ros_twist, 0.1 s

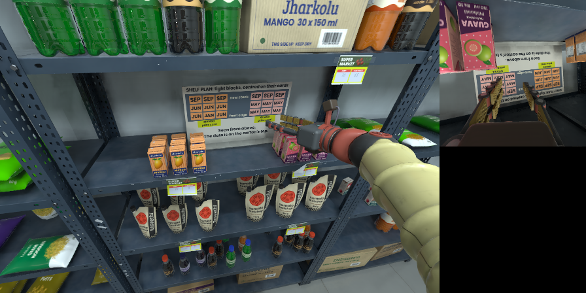R 563 -111 148, 95 26 -17, -25 97 5, 50. Base. Head -10 32. Camera 61 175 397, 83 -15 -53, -17 -98 0

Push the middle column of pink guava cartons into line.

twist: {linear: {x: 0.007, y: 0.034, z: -0.011}, angular: {x: 0.72, y: 0.07, z: -0.18}}
gripper: {position: 0.050}
cmd_vel: {linear: {x: 0.000, y: 0.000}, angular: {z: 0.00}}
head: {pan: 0.00, tilt: 0.00}
